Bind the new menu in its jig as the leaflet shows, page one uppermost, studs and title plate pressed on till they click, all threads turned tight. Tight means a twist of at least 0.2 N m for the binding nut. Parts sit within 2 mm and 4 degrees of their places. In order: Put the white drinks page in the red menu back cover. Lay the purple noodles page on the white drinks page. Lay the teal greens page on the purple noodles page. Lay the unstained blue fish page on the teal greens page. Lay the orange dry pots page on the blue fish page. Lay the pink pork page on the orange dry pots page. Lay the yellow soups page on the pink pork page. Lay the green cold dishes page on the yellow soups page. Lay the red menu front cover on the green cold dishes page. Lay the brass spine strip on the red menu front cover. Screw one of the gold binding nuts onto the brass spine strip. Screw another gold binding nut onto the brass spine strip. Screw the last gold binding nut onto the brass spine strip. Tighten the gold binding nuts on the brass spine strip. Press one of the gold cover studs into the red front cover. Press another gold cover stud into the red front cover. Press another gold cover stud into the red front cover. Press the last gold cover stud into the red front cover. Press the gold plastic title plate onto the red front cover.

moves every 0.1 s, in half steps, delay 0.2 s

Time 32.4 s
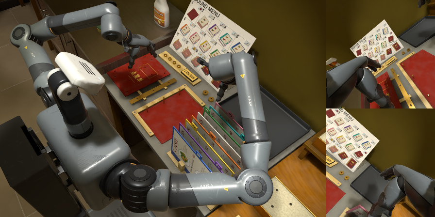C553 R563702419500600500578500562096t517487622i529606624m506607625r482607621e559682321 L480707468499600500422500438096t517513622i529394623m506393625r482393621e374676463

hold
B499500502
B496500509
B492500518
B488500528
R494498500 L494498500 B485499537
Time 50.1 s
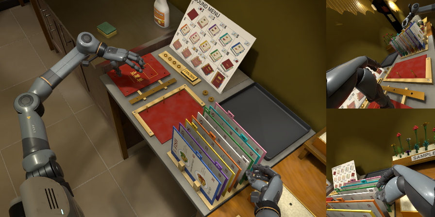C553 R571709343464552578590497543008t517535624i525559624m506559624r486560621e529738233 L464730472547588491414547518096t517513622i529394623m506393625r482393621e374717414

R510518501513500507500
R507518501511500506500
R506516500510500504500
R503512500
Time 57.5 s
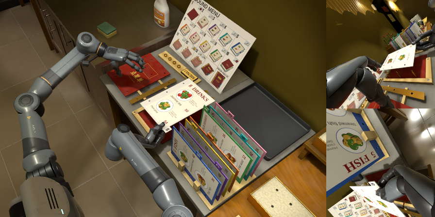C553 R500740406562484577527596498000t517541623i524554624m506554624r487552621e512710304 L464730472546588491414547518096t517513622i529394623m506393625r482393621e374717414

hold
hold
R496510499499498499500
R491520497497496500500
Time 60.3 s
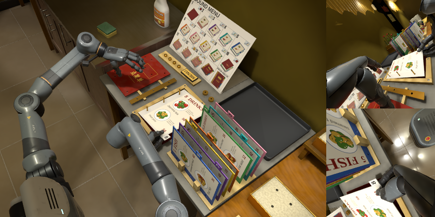C553 R498753405564524573508592463000t518542623i524555625m506553624r487552621e508714309 L464730472546588491414547518096t517513622i529394623m506393625r482393621e374717414

Rt506536479i498475487r500498499
R501500499499500501500
hold
hold
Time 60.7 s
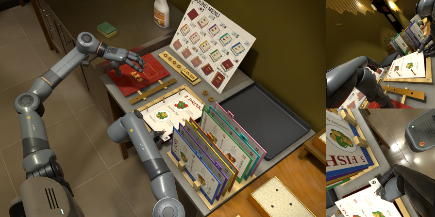C553 R498754405565531570504590456000t518542622i524556625m506554624r487552621e506714311 L464730472546588491414547518096t517513622i529394623m506393625r482393621e374717414

hold
Rt503519492i499487495m500495498r500499499
Rt500499500i500499500m500499500r500499500
Ri500501500m500501500r500501500
R500498497t500499500i500501500m500502500r500502500
R491498483t500499499i500502499m500502499r500503500
R481498462t500498499i500502499m500503499r500503500
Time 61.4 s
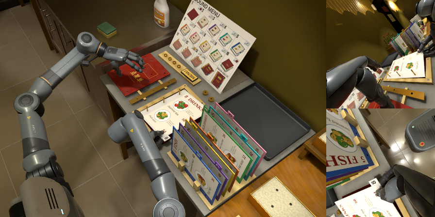C553 R498754405564531570504590456000t518540623i524558626m506555625r487553621e506714311 L464730472547588491414547518096t517513622i529394623m506393625r482393621e374717414

R473490442t500497500i500502500m500503500r500503500
R474480432499498499500t500498500i500502500e522462472
R494462427497488489500r500503500e532444453
R519446421496476476500t500498501i500499500
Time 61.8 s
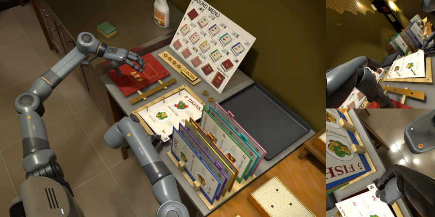C553 R496754400564531570504590456004t518538622i525560625m506557624r487556621e509713308 L464730472547588491414547518096t517513622i529394623m506393625r482393621e374717414

R540436419493466468500i500498500r500502500
R552434422491462463500
R556434426491460463500t499499501
R556434426491458463500
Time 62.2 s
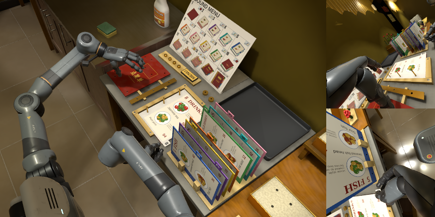C553 R497742382556524580525587457008t517535623i525560625m506559625r486559621e518702293 L464730472547588491414547517096t517513622i529394623m506393625r482393621e374717414

R556434426493458462500e530482353
R556436426493460462500e518494341
R556434426493460462500
R556434426493460462500
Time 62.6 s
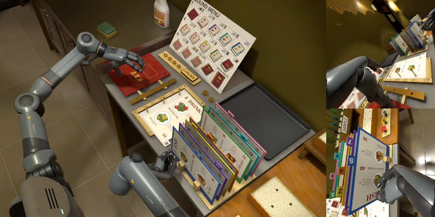C553 R509728366534516593560572466008t517534624i525559625m506559625r486560621e527694264 L464730472547588491414547518096t517513622i529394623m506393625r482393621e374717414

R557434427493458462500
R559434432493458462500
R565434443493460465500
R570434454494460466500
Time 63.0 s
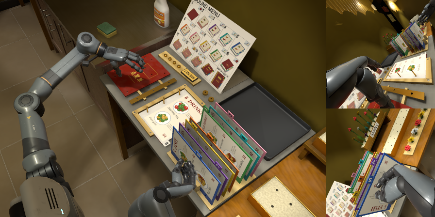C553 R520714351508515598586549485008t516534624i525559625m506559625r486560621e522695226 L464730472547588491414547518096t517513622i529394623m506393625r482393621e374717414

R573440465495464468500
R573446474497468469500
R572448478497470472500
R573452480496470473500
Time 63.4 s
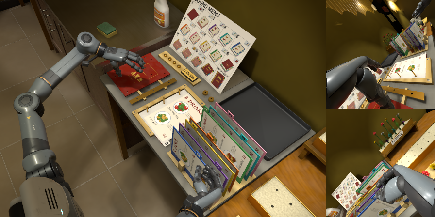C553 R533701340485522596596525510008t516534624i525559625m506559625r486560621e508699205 L464729472547588491414547518096t517513622i529394623m506393625r482393621e374717414

R573456480496470473500e526528514
R566484481497472475500e530538515
R555536484500478480500e520542505
R541580487500486489500
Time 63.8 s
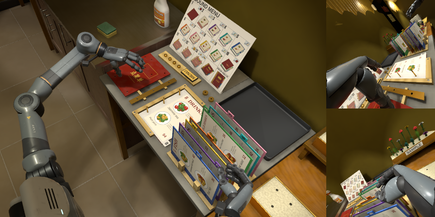C553 R546692336471530591596509528008t516534624i525559625m506559625r486560621e510703205 L464729472547588491414547518096t517513622i529394623m506393625r482393621e374717414

R525602491
R510596496
R504574499500498500500
R504546499
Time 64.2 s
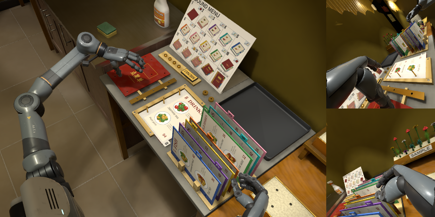C553 R556705332462535586591498541008t516534624i525559625m506559625r486560621e512711204 L464730472546588491414547518096t517513622i529394623m506393625r482393621e374717414

R501522499500500500500
hold
hold
hold
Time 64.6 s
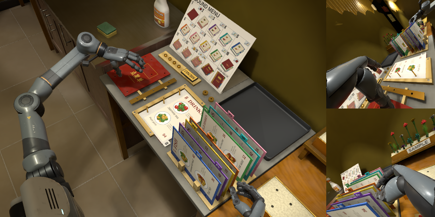C553 R557716331462535586591497542008t516534624i525559625m506559625r486560621e512716203 L465730472546588491414547518096t517513622i529394623m506393625r482393621e374717414

hold
R493504510
R483506520
R478510526497498500500
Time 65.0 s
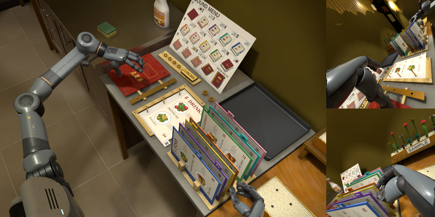C553 R557716331462535586591497542008t516534624i525559625m506559625r486560621e512715203 L464730472546588491414547518096t517513622i529394623m506393625r482393621e374717414

R476512527
R478510526
R480510523501500499500
R482510519503500497500
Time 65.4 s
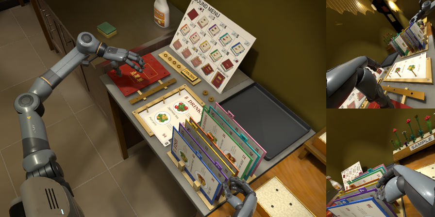C553 R552718337461536585590498543008t516534624i525559625m506559625r486560621e514715205 L464730472546588491414547518096t517513622i529394623m506393625r482393621e374717414

R483508514503500494500
R487506510
Rt500497500m500502501
hold
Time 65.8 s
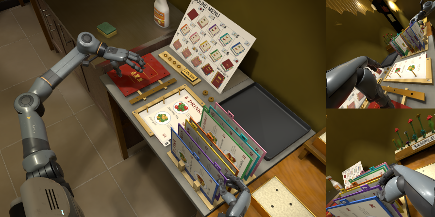C553 R549720340462535586591495542005t517537623i525559625m506558624r486560621e515715206 L465729472546588491414547518096t517513622i529394623m506393625r482393621e374717414

Rt500495500m500503501
R496500504t500494501m500504501 L499500501
Rt500498501i500496500m500500501r500498500
R496500504500500500500t500501501i499494500m500497501r500495500
Rt500502501i499494500
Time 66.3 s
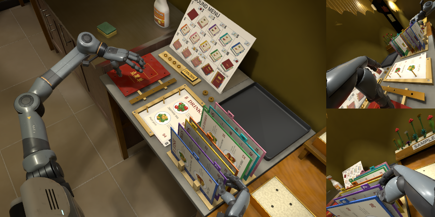C553 R549720341462535586591495542003t517538622i525559625m506557624r486560621e515715207 L465729472546588491414547518096t517513622i529394623m506393625r482393621e375717414

Rt500499500i500498499m500501500r501494500
Rt502514495i499492496m500497498r500495500 L500500500
Rt504528486i499485492m500494496r500496498
R499498501t506537479i498479490m500490495r501493497
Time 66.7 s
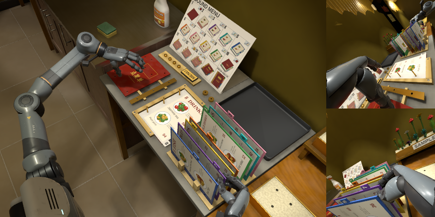C553 R549720341462535586590495542000t517538624i524555625m506555625r487555621e515715207 L464729472546588491414547517096t517513622i529394623m506393625r482393621e374717414

R500482500t506535480
R500460500i498479490m500490495r501493497
R499432499i498479489e496466504
R499408499
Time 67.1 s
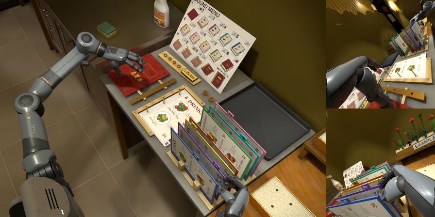C553 R548719341462535585590495543000t516541622i524553624m506554624r487554621e515715207 L464729472546588491414547517096t517513622i529394623m506393625r482393621e374717414

R499392499
R499388499501500501500
R499386499
R500386500
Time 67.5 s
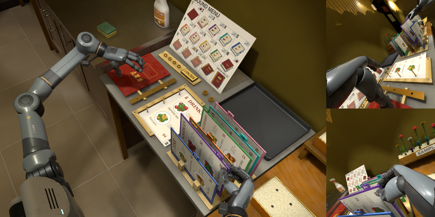C553 R549701341462536585590495542000t516540622i524554624m506553623r487552620e515708209 L464729472547588491414547517096t517513622i529394623m506393625r482393621e374717414

R500386500
R496388501503502503500e510464535
R489396511504506510500e507458538
R479408524506510520500e506456542
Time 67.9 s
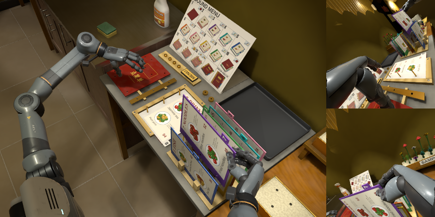C553 R549676341462535586591495542000t516540622i524554624m506553623r487552620e518702215 L465729472546588491414547518096t517513622i529394623m506393625r482393621e374717414

R466436540507514530500e502458538
R458462551512518537500e496460533
R454474556513522541500t507535480r500496498
R454478556513522541500
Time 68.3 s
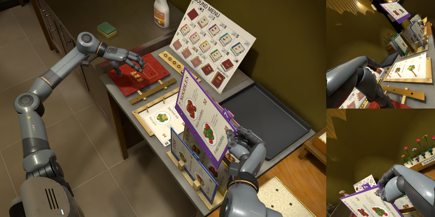C553 R545657347464527589593507536000t516540622i524554624m506553623r487552620e519693224 L465729472546588491414547518096t517513622i529394623m506393625r482393621e374717414

R452484554514522539500
R454490556516524541500
R454494556516524541500r500498499
R452498554517524539500
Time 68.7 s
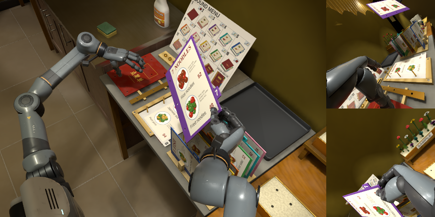C553 R535652359473509596592531523000t517540622i524554625m506553623r487552620e518684231 L464729472546588491414547518096t517513622i529394623m506393625r482393621e374717414

R451502556517526539500
R451502556516526538500
R451500556516528538500
R450500557516528538500e462452570
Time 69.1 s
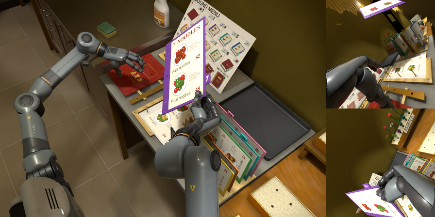C553 R526651372491492599583555512000t517540622i524554624m506553623r487552620e514675241 L465729472546588491414547518096t517513622i529394623m506393625r482393621e374717414

R450502557516530538500
R450500557516530535500
R450498557514530537500
R450500557514532537500
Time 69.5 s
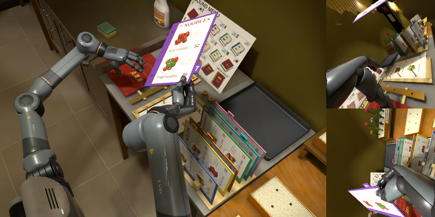C553 R516651384516482597566575503000t517540623i524554624m506553623r487552620e507665257 L465729472546588491414547518096t517513622i529394623m506393625r482393621e374717414

R448508558513532535500
R451522556512530534500
R466556540509522525500
R485590521506512514500
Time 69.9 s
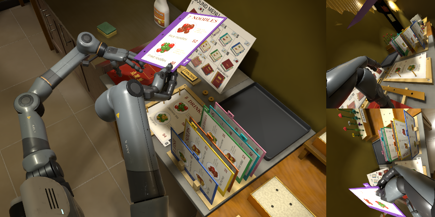C553 R506651396543481588544590498000t517540623i524553624m506553623r487552620e494660277 L465729472546588491414547518096t517513622i529394623m506393625r482393621e374717414

R496608507503506506500
R500610503503504503500e511508503
R496610504e510510507
R494612506500502503500e510514513
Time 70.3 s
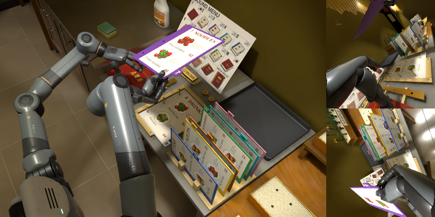C553 R502665402555484582532595497000t517540623i524553624m506553623r487552620e491662285 L464730472547588491414547517096t517513622i529394623m506393625r482393621e374717414

R497612506500502503500e509516520
R499610504500502503500e506518523
R497610503501502504500e503520528
R497610503
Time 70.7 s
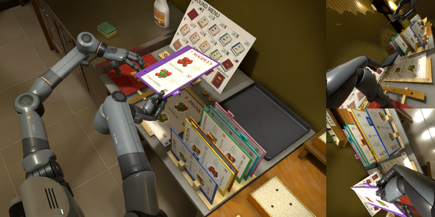C553 R501693403557484580530595498000t517540623i524553624m506553623r487552620e493665288 L464730472547588491414547517096t517513622i529394623m506393625r482393621e374717414

R497610506501502501500
R497610506500502503500
R497604503500502503500
R499592501501502501500
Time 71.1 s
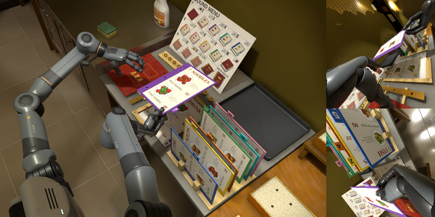C553 R500717404559484579528596498000t517540623i524553624m506553623r487552620e493670295 L464729472547588491414547518096t517513622i529394623m506393625r482393621e374717414

R500570500t507536478m500492496r500498500
R499546499e493514518
R499522499
Rr500496499
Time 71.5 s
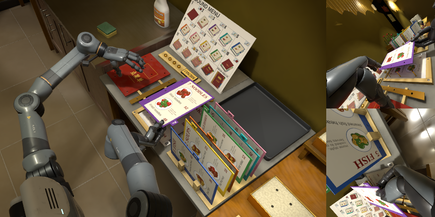C553 R500736405560485579527596498000t517540623i524553624m506553623r487552620e493678302 L464730472546588491414547518096t517513622i529394623m506393625r482393621e374717414

hold
hold
hold
hold
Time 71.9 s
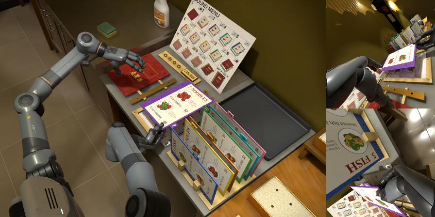C553 R499740405560485579527596498000t517540623i524553624m506553623r487552621e493678304 L464729472547588491414547518096t517513622i529394623m506393625r482393621e374717414

R499512499501498501500
R497524497503496503500
R496530499
R496526499501496501500
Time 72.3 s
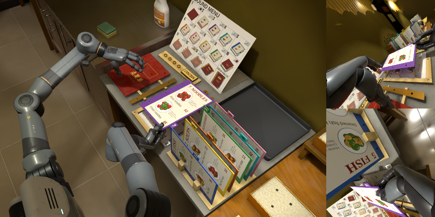C553 R499741405560485579526597498000t517540623i524553624m506553623r487552621e493678304 L464729472547588491414547518096t517513622i529394623m506393625r482393621e374717414

R497518497
R500510497
R501506499
R500504503
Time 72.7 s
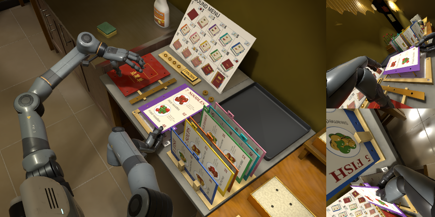C553 R498746404558486580525597499000t517540623i524553624m506553623r487552621e494680305 L464730472547588491414547518096t517513622i529394623m506393625r482393621e374717414

R499504501
R499506499
R500506497
R501504499500500500500t507537479i498480490m500493497r500496498
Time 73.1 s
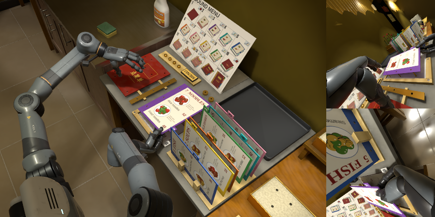C553 R498748405558486580525597499000t517540623i524553624m506553623r487552621e494681305 L464729472547588491414547518096t517513622i529394623m506393625r482393621e374717414

R500502500496502501500
R500502500493502504500
R500502500489502506500
R500500500487502507500
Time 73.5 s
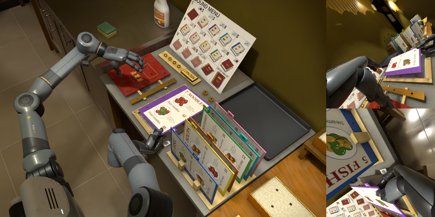C553 R498749404558487580524597498000t517540623i524553624m506553623r487552620e494682306 L464729472546588491414547518096t517513622i529394623m506393625r482393621e374717414

R500500500486502506500
R501500501486502506500
R500504500485504507500
R500506500482506510500
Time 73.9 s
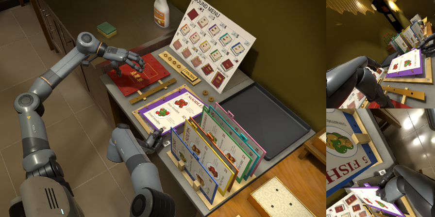C553 R498750404560498580520597488000t517540623i524553624m506553623r487552620e495683305 L464730472547588491414547518096t517513622i529394623m506393625r482393621e374717414

R499508501480504511500
R499508501480504511500
R500508500480506511500
R499508501480504511500
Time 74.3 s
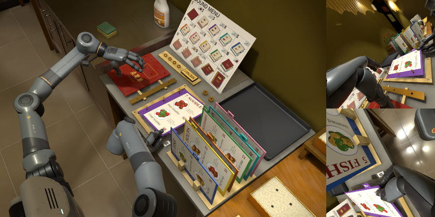C553 R498752405562513577512596474000t517540622i524554624m506553623r487552620e497685306 L464729472547588491414547518096t517513622i529394623m506393625r482393621e374717414

R499506501483504509500
R501504501489504506500
Ri498477488m500492496
R500500500
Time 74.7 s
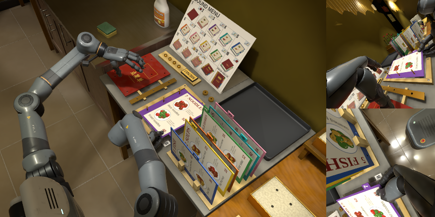C553 R498754405563529572504592460000t517541622i524555625m506553624r487552620e497689308 L464730472546588491414547518096t517513622i529394623m506393625r482393621e374717414

R500500500500500500500
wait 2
Rt503519492i499488495m500496498r500498499
Rt499500500i500499500m500499500r500499500
Rt500499500i500501500m500501500r500501500
R500500497t500499500i500501500m500501500r500502500
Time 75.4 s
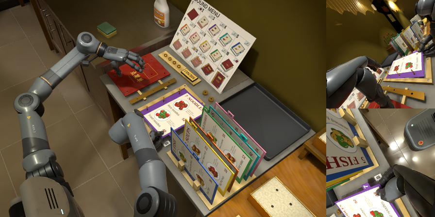C553 R498754405563531571502591458000t517541622i524556625m506554624r487552621e497690309 L464729472547588491414547518096t517513622i529394623m506393625r482393621e374717414

R493500482t500499499i500502499m500502499r500503500
R481498462t500498499i500502499m500503499r500503500
R471490444t500498500m500503500e505464472
R471476435i500501500m500501500
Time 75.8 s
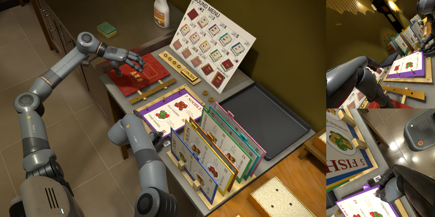C553 R497755402563531571502591458002t517539622i525559625m506556624r487555621e497689308 L465730472546588491414547517096t517513622i529394623m506393625r482393621e374717414

R480446446499500499500r500503500
R490416465499498499500t500498501m500501501r500503500
R500398480499498499500r500503500
R506392491499498499500t500498501i500499500
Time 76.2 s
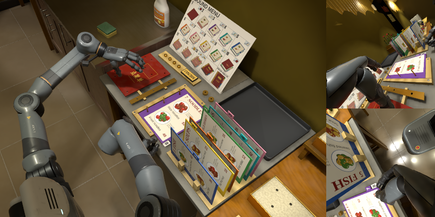C553 R492746390563531572503591458006t517537623i525560625m506558624r486557621e499681301 L464729472547588491414547518096t517513622i529394623m506393625r482393621e374717414

R507390496499498499500
R507390499499496496500
R508392497
R507390496500498497500
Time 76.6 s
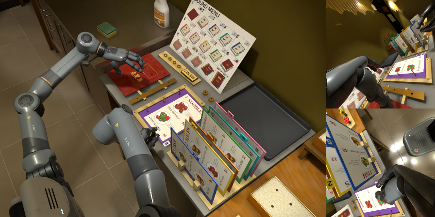C553 R493726389562531572505590457008t517534624i525559625m506559625r486559621e499673293 L464729472547588491414547518096t517513622i529394623m506393625r482393621e374717414

R507390496501496496500
R511394494500494494500
R531406486498488487500
R555424475497478477500
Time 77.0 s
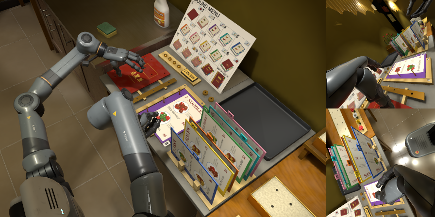C553 R495699388560529574509590457008t517534624i525559625m506559625r486559621e497668288 L464729472547588491414547518096t517513622i529394623m506393625r482393621e374717414

R582456465495466468500e539492420
R601484457494460460500e554504402
R608498455493458459500
R607504457493458459500
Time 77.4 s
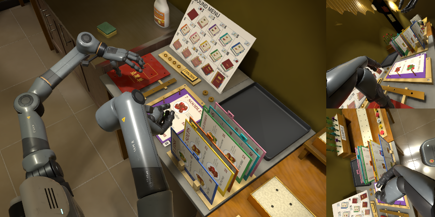C553 R509685383549521584534584459008t517534624i525559625m506559625r486559621e500664277 L464730472547588491414547517096t517513622i529394623m506393625r482393621e374717414

R606504455493456459500
R606502455493456459500
R607500457493456459500
R606500458493456459500
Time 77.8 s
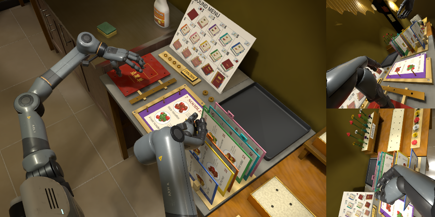C553 R531685374524515596570566472008t517534624i525559625m506559625r486559621e513671254 L464730472547588491414547518096t517513622i529394623m506393625r482393621e374717414

R607500459493456459500e518554428
R604498459493456459500
R599496462494458460500
R593498465494462463500e531574483
